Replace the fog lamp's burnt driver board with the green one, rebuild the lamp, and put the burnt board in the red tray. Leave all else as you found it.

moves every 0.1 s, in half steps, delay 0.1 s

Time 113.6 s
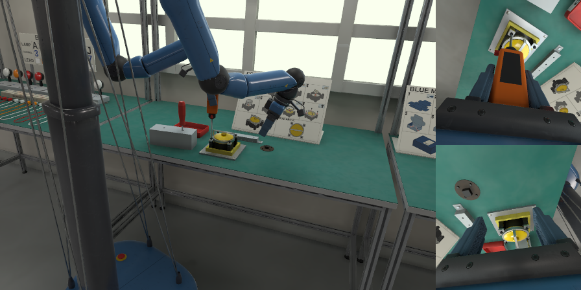C523 R547611550465593513464500407080e496552507 L497587559526597499505500600046e406556559

hold
hold
hold
hold
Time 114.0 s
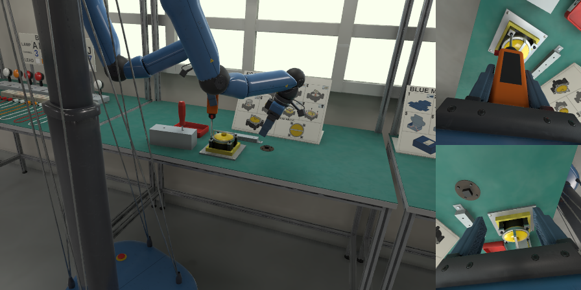C523 R547611550465593513464500407080e496552507 L497587559526597499505500600046e407556559

hold
hold
hold
hold
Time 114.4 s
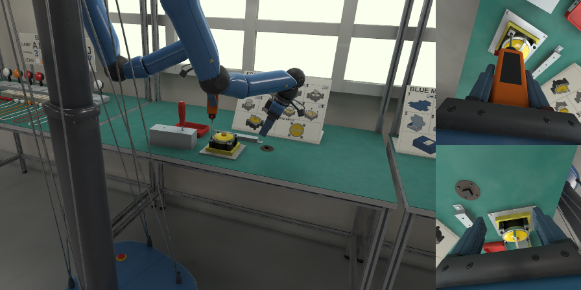C523 R547611550465593513464500407080e496552507 L497587559526597499505500600046e406556559

hold
hold
hold
L496522499499500504500
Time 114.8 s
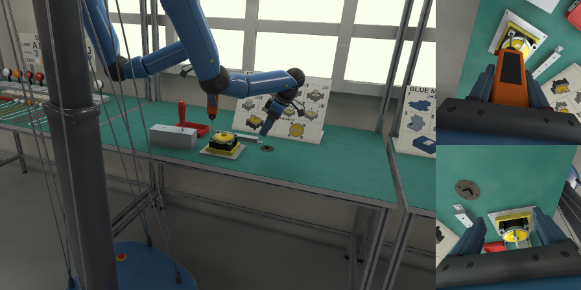C523 R547611550465593513464500407080e496552507 L497587559526597499505500600046e406556559

hold
hold
hold
hold
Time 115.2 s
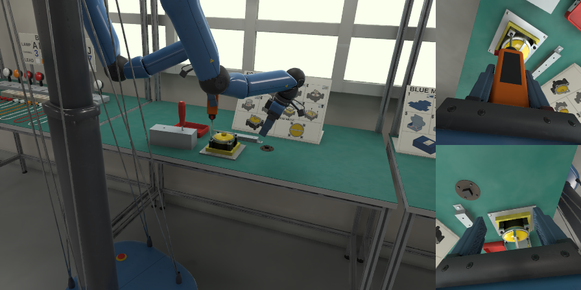C523 R547611550465593513464500407080e496552507 L497587559526597499505500600046e406556559

hold
hold
hold
hold
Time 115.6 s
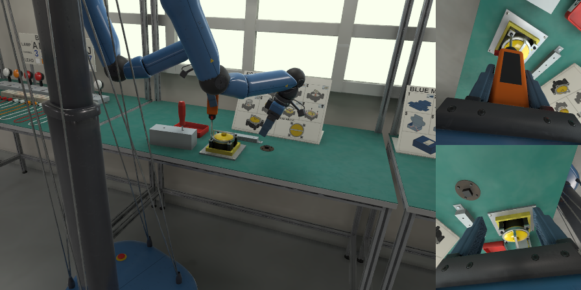C523 R547611550465593513464500407080e496552507 L497588559526597499505500600046e406556559

hold
hold
hold
hold
